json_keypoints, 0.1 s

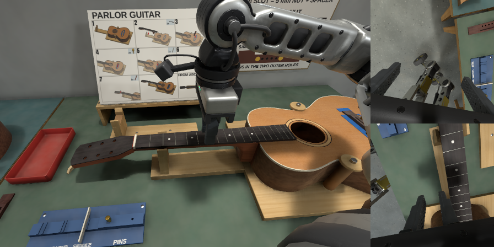R 323 -219 1018, 1 1 -100, 91 -42 0, 24. L 269 328 1033, 0 -1 -100, 65 -76 1, 110. Base. Head -30 41. Camera 113 -42 1279, 65 -38 -66, -50 -87 0
{"right": {"points": [322.6, -219.9, 1138.4, 303.0, -210.0, 1018.4, 343.4, -228.6, 1018.5]}, "left": {"points": [269.5, 329.2, 1153.1, 311.5, 278.7, 1033.5, 227.4, 377.8, 1032.8]}, "base": [0.0, 0.0, 0.000], "head": [-0.524, 0.716]}

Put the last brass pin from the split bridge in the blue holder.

{"right": {"points": [315.1, -282.7, 1138.4, 295.2, -273.6, 1018.4, 335.6, -292.1, 1018.5]}, "left": {"points": [269.6, 329.0, 1153.1, 311.6, 278.7, 1033.5, 227.5, 377.8, 1032.8]}}
